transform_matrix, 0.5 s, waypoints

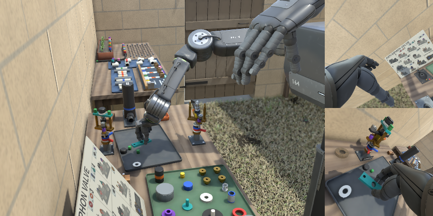R 608 -290 936, 1 0 -100, 29 -96 1, 18, tips 12 24 104, 20 54 106, 5 54 105, -8 33 50, -18 33 45. L 542 340 1389, 0 0 -100, -100 0 0, 81, tips 13 10 103, 18 -89 104, 3 -90 105, -11 -90 102, -24 -88 86. Base. Camera 814 705 1522, -25 -88 -40, -96 29 -3
right matrix: 0.958 0.288 0.005 0.608 0.288 -0.958 -0.004 -0.290 0.004 0.006 -1.000 0.936; gripper: 0.018; thumb: 0.012 0.024 0.104; index: 0.020 0.054 0.106; middle: 0.005 0.054 0.105; ring: -0.008 0.033 0.050; little: -0.018 0.033 0.045
left matrix: 0.000 -1.000 -0.003 0.542 -1.000 0.000 -0.001 0.340 0.001 0.003 -1.000 1.389; gripper: 0.081; thumb: 0.013 0.010 0.103; index: 0.018 -0.089 0.104; middle: 0.003 -0.090 0.105; ring: -0.011 -0.090 0.102; little: -0.024 -0.088 0.086
base: 0.000 0.000 0.000

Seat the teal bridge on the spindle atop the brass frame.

right matrix: 0.521 0.854 -0.005 0.574 0.854 -0.521 -0.001 -0.301 -0.004 -0.004 -1.000 1.028; gripper: 0.003; thumb: 0.014 0.037 0.101; index: 0.019 0.047 0.104; middle: 0.005 0.048 0.103; ring: -0.009 0.035 0.047; little: -0.018 0.035 0.042
left matrix: -0.001 -1.000 -0.003 0.543 -1.000 0.001 0.002 0.341 -0.002 0.003 -1.000 1.389
